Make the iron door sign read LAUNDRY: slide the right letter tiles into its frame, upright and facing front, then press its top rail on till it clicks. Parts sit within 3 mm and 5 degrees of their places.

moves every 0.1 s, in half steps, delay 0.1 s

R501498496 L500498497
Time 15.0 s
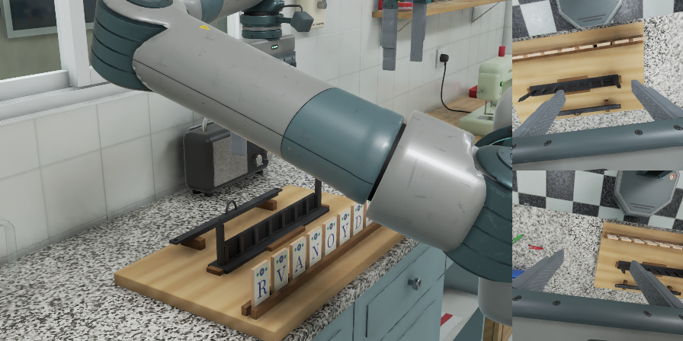C518 R570554584500600500442500419128e655492572 L498575512500600500442500418128e463521436

B499496500
B498485500
R503498500 B496470500
B494457500
B493448500
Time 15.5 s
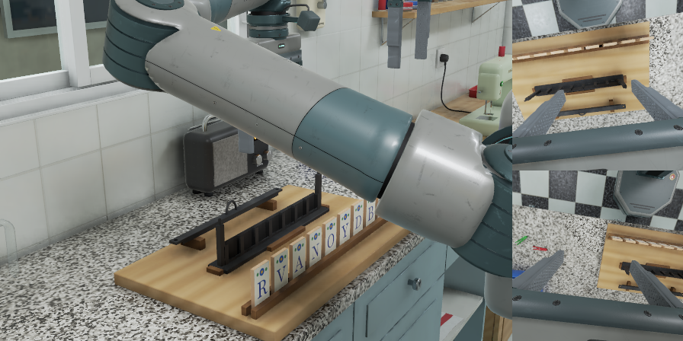C518 R575553589500600500442500418128e659492577 L503575517501600500442501418128e468521440

B493445500
B493447500
B493453500
B495463500
B497476500
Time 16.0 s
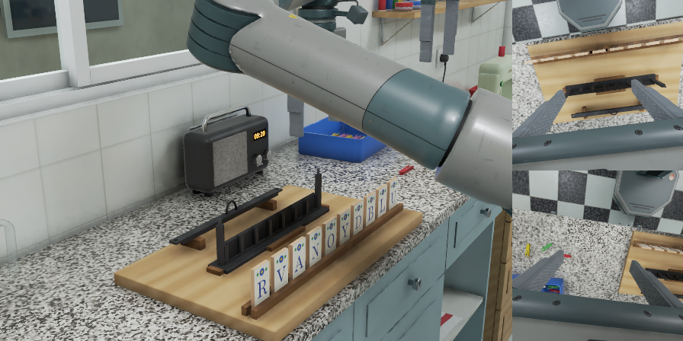C518 R596554611499600499442499419128e678492598 L524575540500600499442499418128e487521461

hold
hold
hold
hold
hold
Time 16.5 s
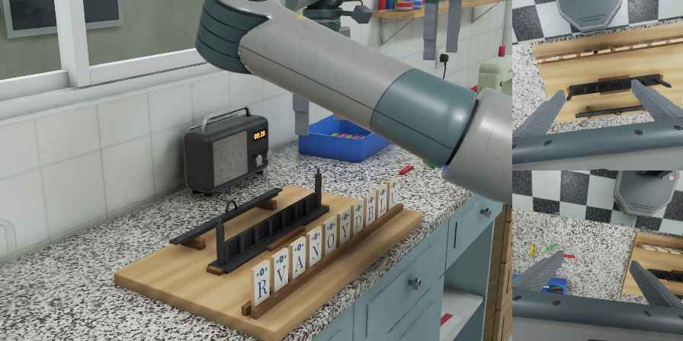C518 R597553613500600500442500418128e682492602 L525575541500600500442500418128e491521465

hold
hold
hold
hold
hold
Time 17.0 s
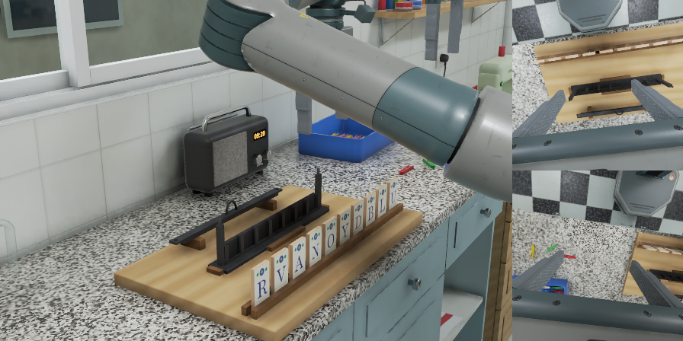C518 R599554614500600499442499419128e683492602 L526575543500600500442500418128e491521466

hold
hold
L506502500500484500500
L511506502500468500500
L520510505500456500500
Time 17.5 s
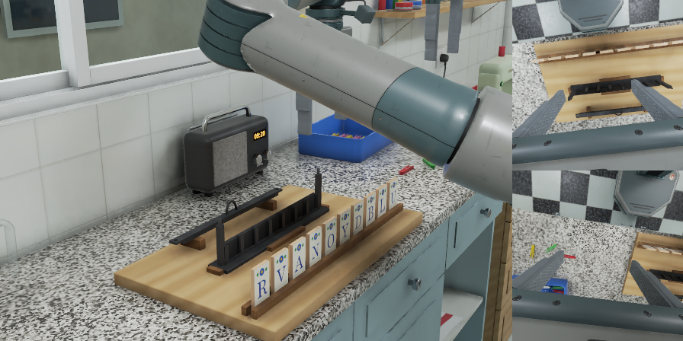C518 R598554614500600500442499419128e683492602 L526575543500600500446500416128e491521466

L527514509500452500460
L534518513500450500460
L540522518500450500460
L545528519500450500460
L548530522501448501460
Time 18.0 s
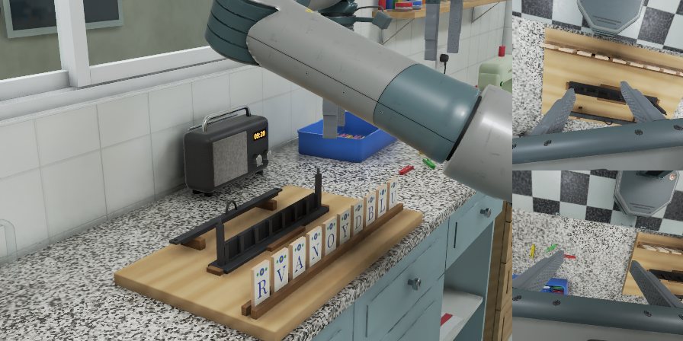C518 R598554614500600500442499419128e683492602 L532579546500600499476499403074e494520470

L549532521501448501463e523490534
L549532521503450500500e523490534
L549534521501450499500
L547536519501450499500
L546536521500448500500
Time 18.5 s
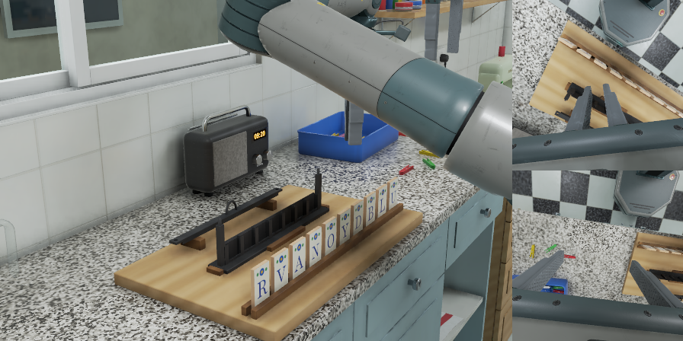C518 R598554614500600500442499419128e683492602 L542586551500600500512500401022e498518476

L545536519500448500500
L545538519500450500500
L543540518501450499500
L542542517503450500500
L537542515503450500500
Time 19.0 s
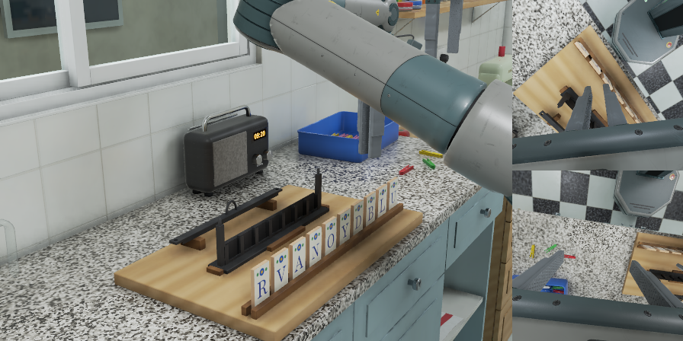C518 R598554614500600500442499419128e682492602 L551594555500600499546500411022e503518484

L532540513500450500500e524500530
L526536510500448500500
L517528508500448500500
L513522504501452501500
L506512500500466500500
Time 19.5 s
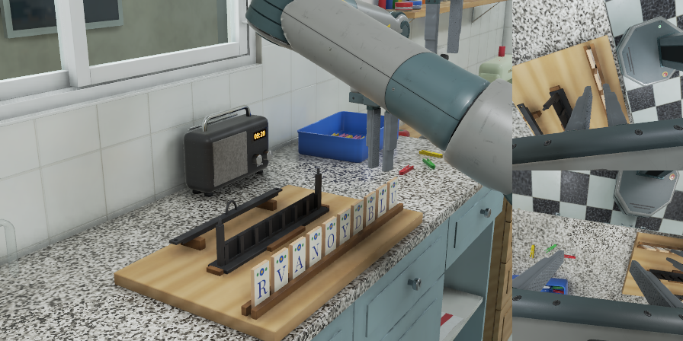C518 R598554614500600500442499419128e682492602 L556601558500600499574500433022e508517490

L504506498
L503502497501492499500
hold
hold
hold
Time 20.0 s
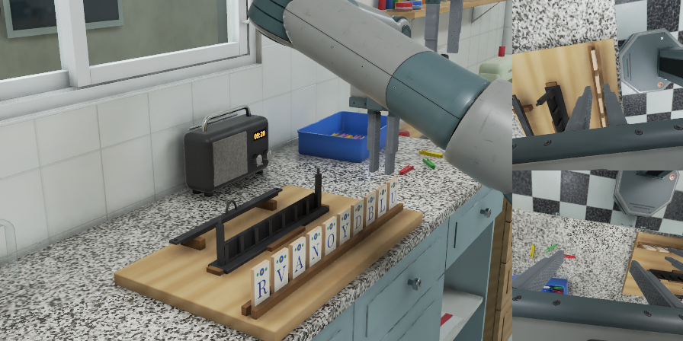C518 R598554614500600500442499419128e682492602 L557603558500600500582500442022e508517490

L500520497
L503544497
L503564497
L501568499
L500556497
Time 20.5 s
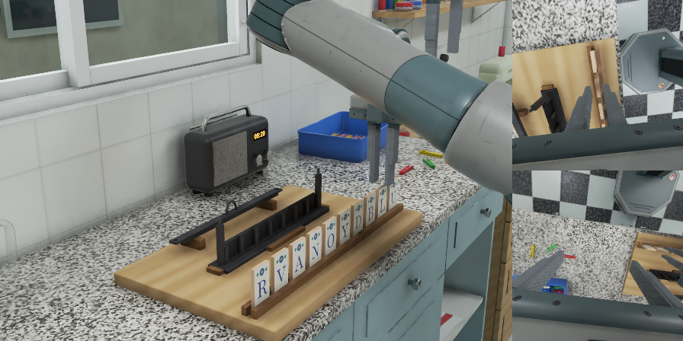C518 R598554614500600500442499419128e682492602 L557610558500600500581500442022e508520492

L500540497
L501522496
hold
hold
L500500497500500500478
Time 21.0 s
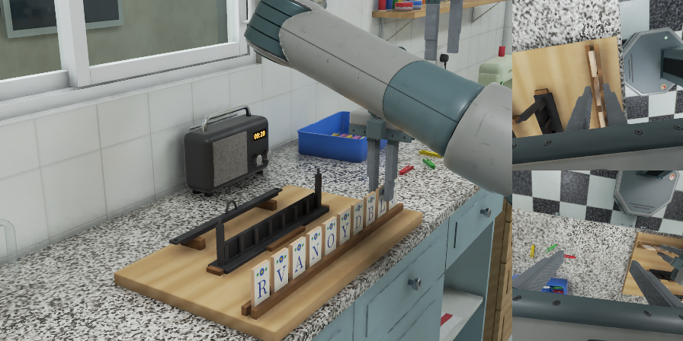C518 R598554614500600500442499419128e682492602 L557617558500600500581500442022e507525494

hold
hold
hold
L500494497
L500472497
L500444497e509466490
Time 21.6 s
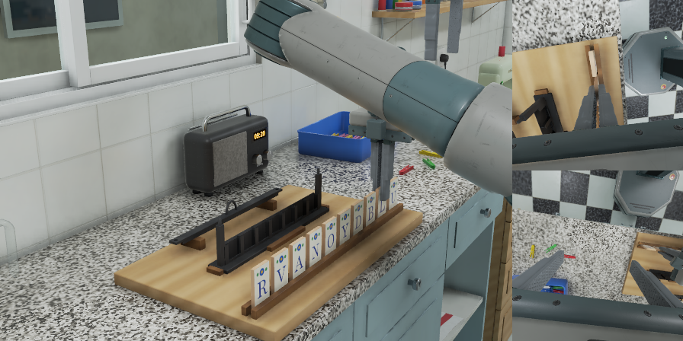C518 R598554614500600500442499419128e682492602 L557617558500600500581500442006e507525494

L500406497
L495380493501500501500
L474376478
L443392461
L411428443
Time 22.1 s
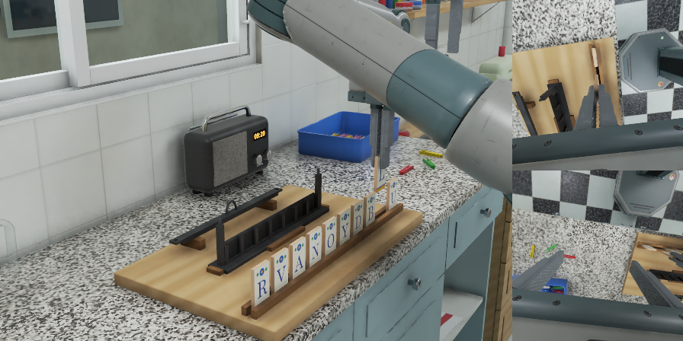C518 R599554614500600500442499419128e682492602 L555598557500600500581501442006e508515488

L390460428
L378484420
L373494416e436514392
L373498416e443516390
L373498416e449520393
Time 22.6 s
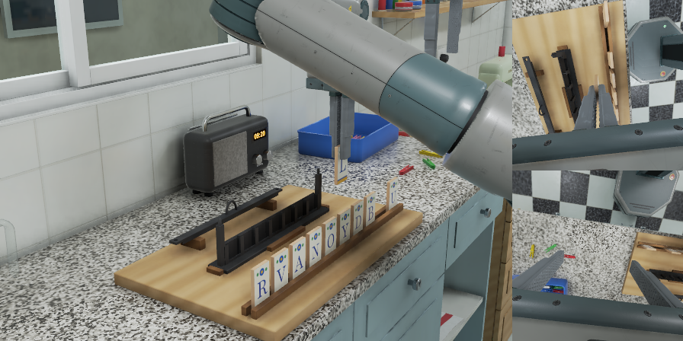C518 R598554614500600500442499419128e682492602 L532591543500600501581500442006e496513468

L372498417e453526392
L372500417e459528394
L371500416e465528397
L372500417e471528402
L372500417e476530405
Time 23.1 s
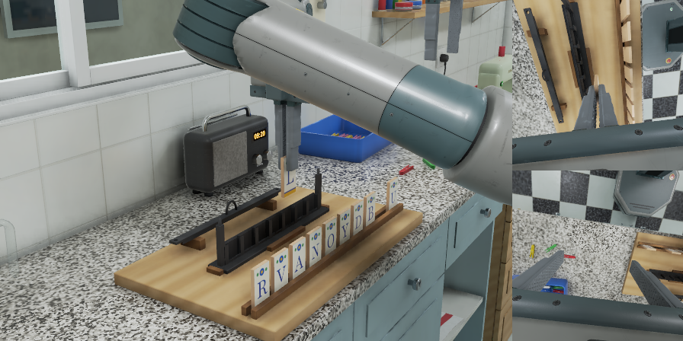C518 R598554614500600500442499419128e683492602 L506591527500600501581500442006e487518446

L376502419e479532413
L395512431e484532431
L421522447e488528451
L453520468
L477512484
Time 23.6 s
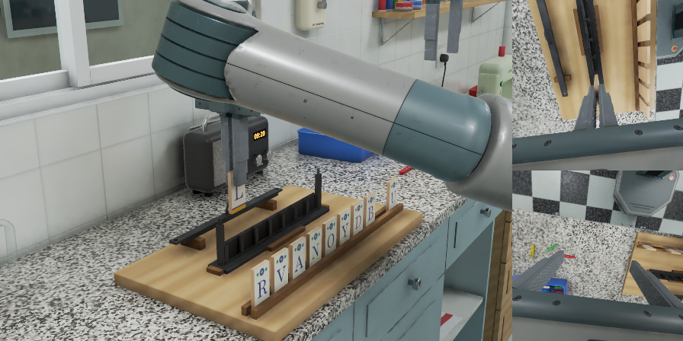C518 R598554613500600500442499419128e683493602 L485593514500600500581500442006e483524429

hold
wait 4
L503498497
hold
L504496496
hold
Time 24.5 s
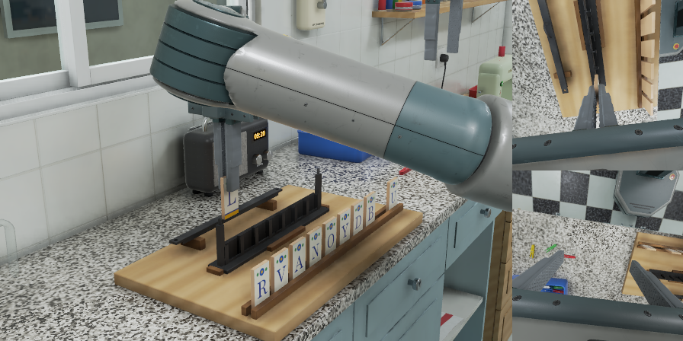C518 R598554614500600500442499419128e683493602 L483594512500600500581500442006e482525427

hold
hold
hold
L500524500
L500548500
L500564500
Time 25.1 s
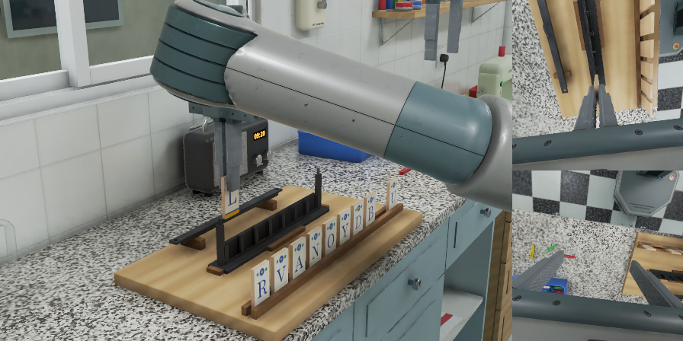C518 R598554614500600500442499419128e683493602 L483595512500600500581500442006e482525427

L500558497
L500548497
L501538496
L503542497
L501548499
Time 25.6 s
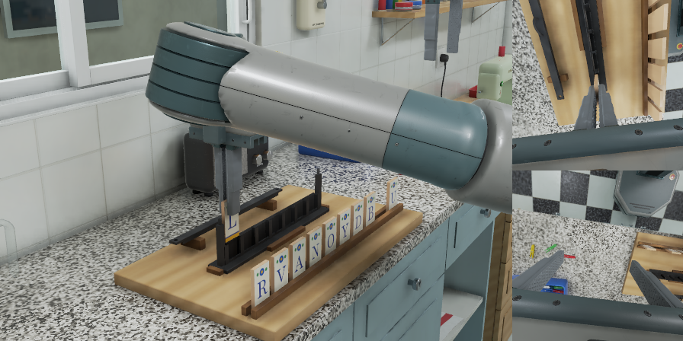C518 R598554614500600500442499419128e683493602 L483606512500600500581500442006e480531427

L500548497
L500538497
L501524499
L501510499500500500500
hold
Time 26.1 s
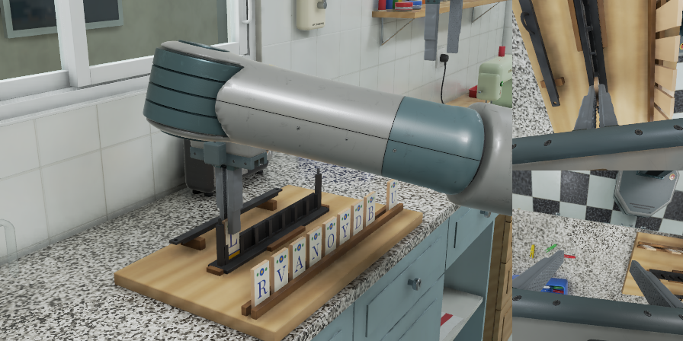C518 R598554614500600500442499419128e683493602 L483614513500600500581500442006e479536428

hold
L503498497500500500516
hold
hold
L500498497
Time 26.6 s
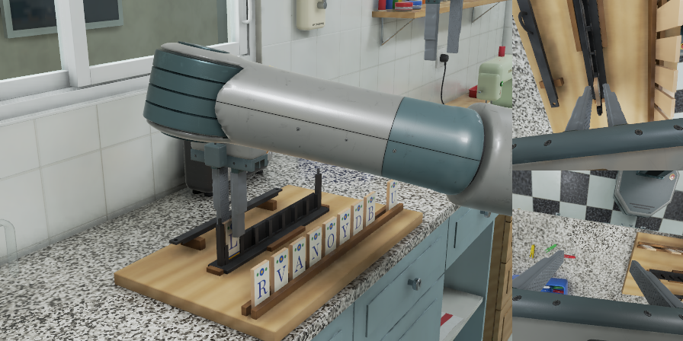C518 R598554614500600500442499419128e683493602 L483615512500600500581500442022e479536428

L500494497
L500474497e504484501
L504448496e508468500
L522424485
L544416470
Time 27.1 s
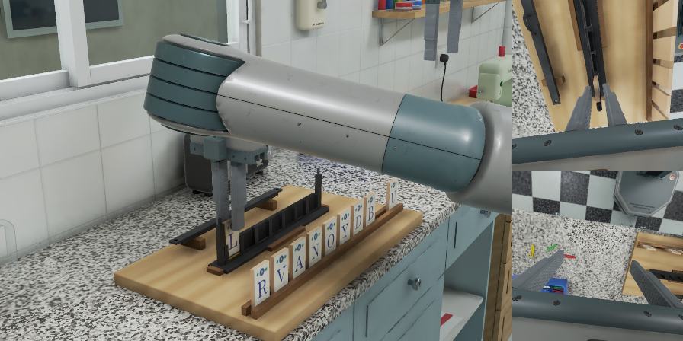C518 R598554614500600500442499419128e683493602 L483610512500600500581500442022e480534427

L576434447
L598462430
L614490420e510482444
L616508419e509488451
L596526431
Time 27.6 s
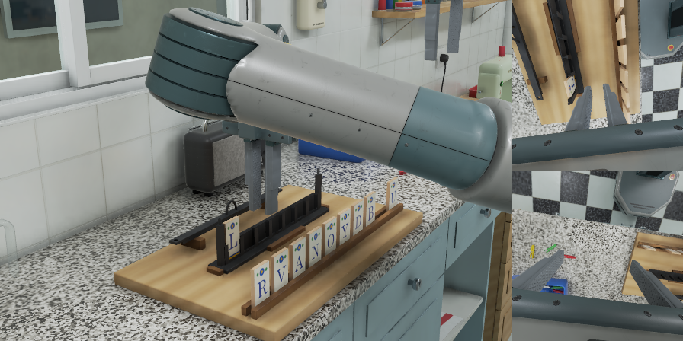C518 R598554613500600500442499419128e683493602 L499601501499600501581501442022e482527419

L570540450
L540536471
hold
hold
hold
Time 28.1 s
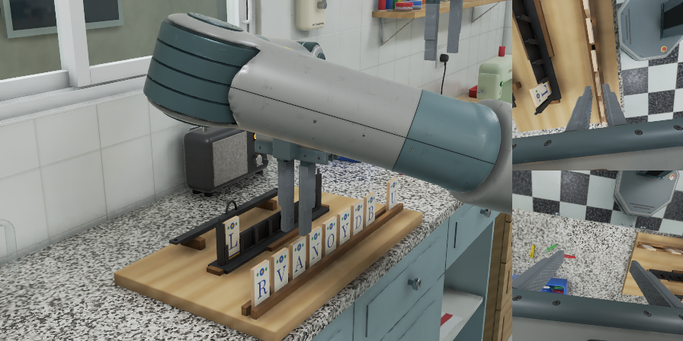C518 R598554614500600500442499419128e682493602 L510607494500600500581500442022e483528414

hold
hold
L501526499
L501550499
L503560497
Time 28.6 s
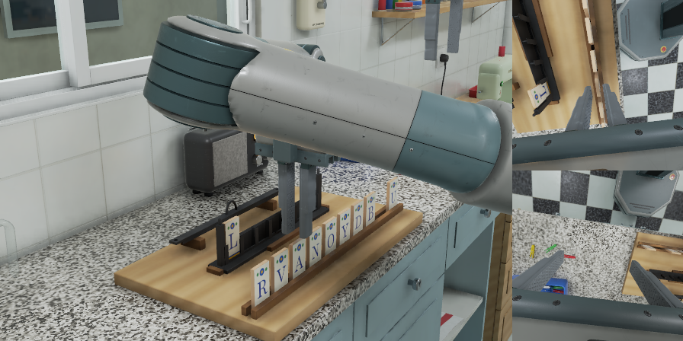C518 R598554614500600500442499419128e683493602 L511609493500600500581500442022e482528414

L501550499
L501532499
hold
hold
L503500497500500500478
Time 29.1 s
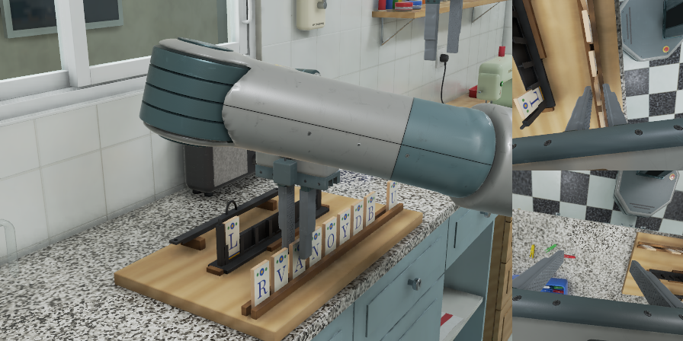C518 R598554614500600500442499419128e683493602 L511617493500600500581500442022e480534415

hold
hold
hold
L500494497
L500474497e506482497
L501448499e510468495
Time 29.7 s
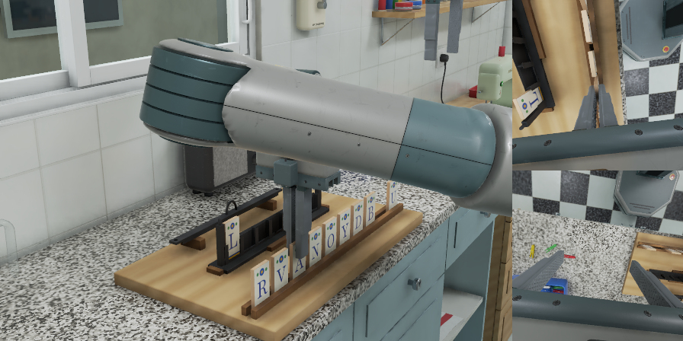C518 R598554614500600500442499419128e683493602 L511617493500600500581500442006e480534415

L501412499e517452491
L497386503e521442492
L482378522e520442505
L466390545e515450531
L445424574e505470556
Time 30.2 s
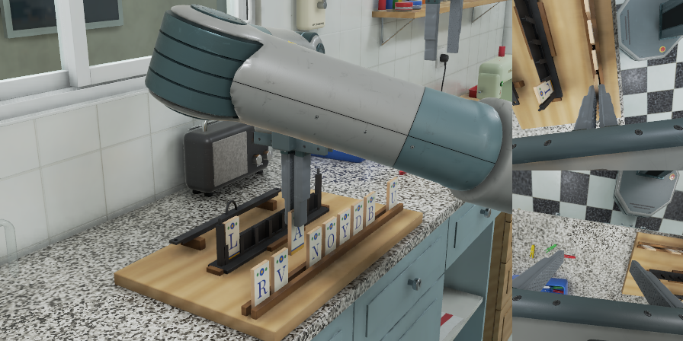C518 R598554613500600500442500419128e683493602 L510601494500600500581500442006e484524414

L429458595e499488581
L419484608e495502594
L418498610e494510598
L430512591e495516585
L448522569e494520565
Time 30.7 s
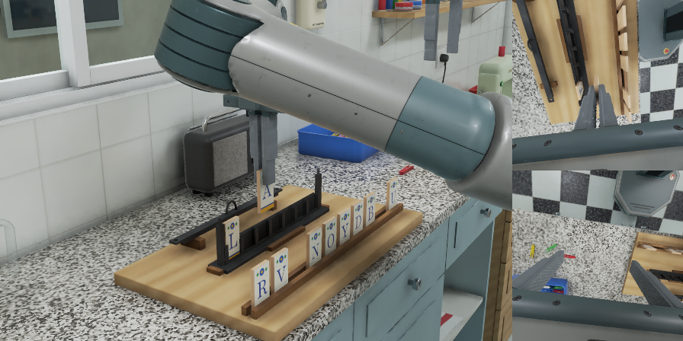C518 R598554614500600500442500419128e682493602 L496591513501600499581499442006e484521429

L469522539e496518540
L484514518e497512521
Le499506510
hold
hold
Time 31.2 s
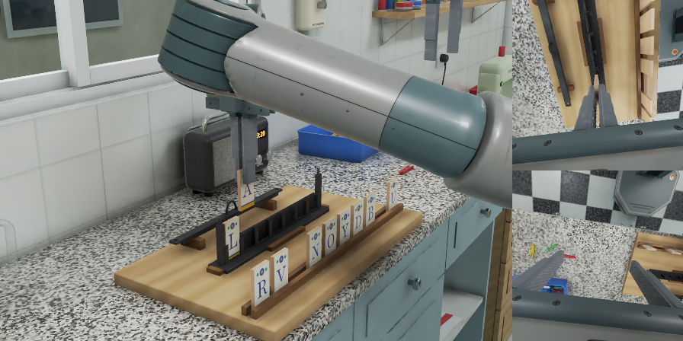C518 R598554614500600500442499419128e683492602 L489594522500600500581500442006e483524437

hold
L501524499
L503548497
L503560497
L501558496
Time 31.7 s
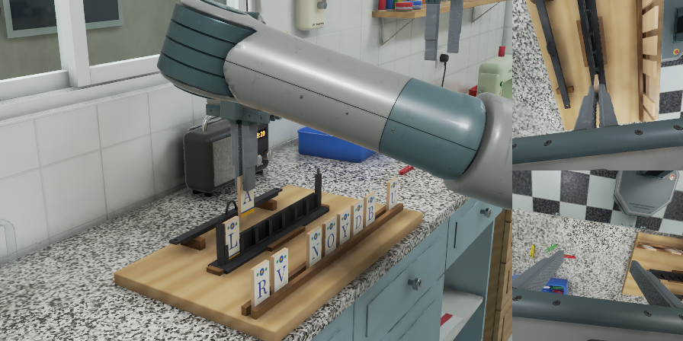C518 R598554614500600500442499419128e683493602 L489599522500600500582500442006e483525437

L501546496
L501538499
L501542499
L501548499
L500548497
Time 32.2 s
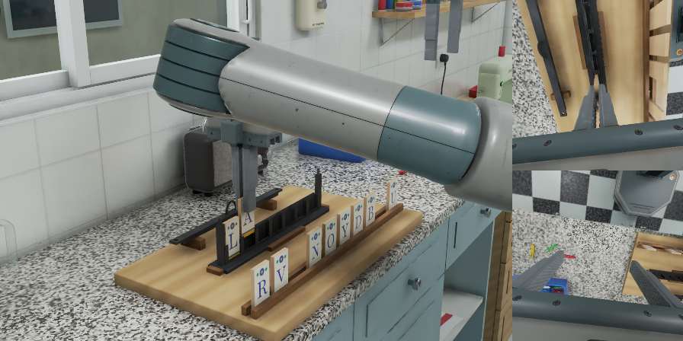C518 R598554614500600500442499419128e683493602 L489609522500600500581500442006e481531437

L500538497e494520503
L501522496e497510503
Le500502503
hold
L501500499
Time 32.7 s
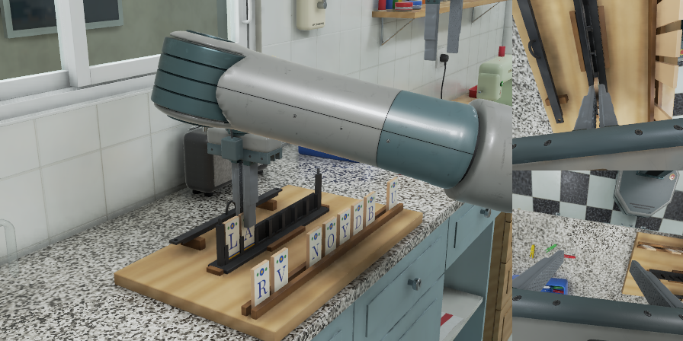C518 R598554614500600500442499419128e683493602 L489615522500600500582500442006e480534438

hold
hold
L501500499500502500516
hold
hold
hold
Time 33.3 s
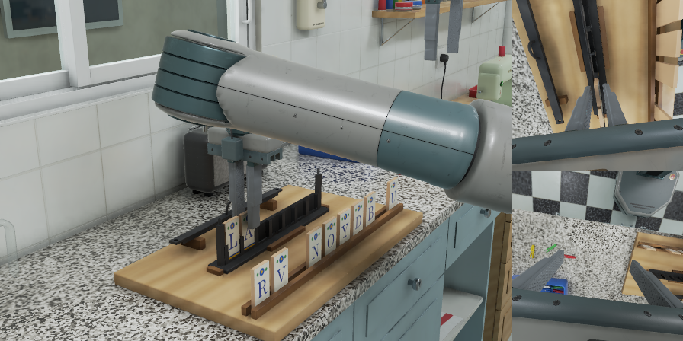C518 R598554614500600500442499419128e683493602 L490615522500600500581500441022e480534438

L500486497
L500464497
L509436502
L526414513
L554420530
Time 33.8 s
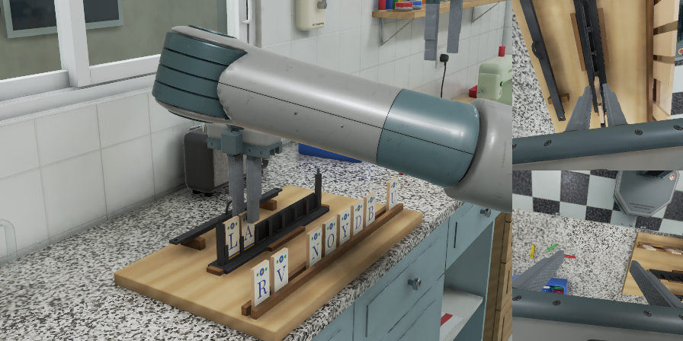C518 R598554614500600500442499419128e683493602 L490611522500600500581500441022e481532438

L583446549e522458561
L606474562e525468583
L618490570e528474594
L622496571e532480601
L623498573e538480603
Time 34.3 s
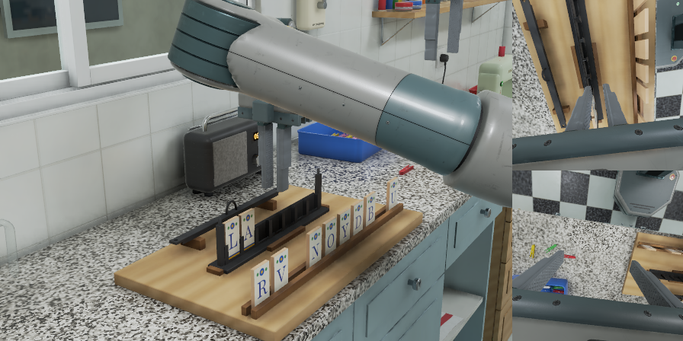C518 R598554614500600500442500419128e683492602 L505601532500600500581500441022e485524450

L623498573
L623498573
L623498573
L623498573
L623498573
